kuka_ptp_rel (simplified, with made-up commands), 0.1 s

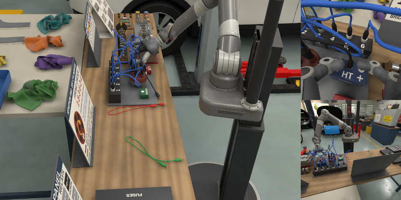R joints 89 51 45 112 43 35 -53, 570 -294 101, 75 37 -55, 46 -89 3, 25, tips 0 -25 158, 30 125 157, 0 23 160, -30 124 158. Torso joints 812. Base. Camera 198 1501 1171, 11 -79 -60, -99 -17 3

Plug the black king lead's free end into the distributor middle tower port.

PTP_REL {A1 0.25, A2 -2.59, A3 -0.50, A4 1.02, A5 -1.02, A6 1.41, A7 1.26}
GRIP(24.5)
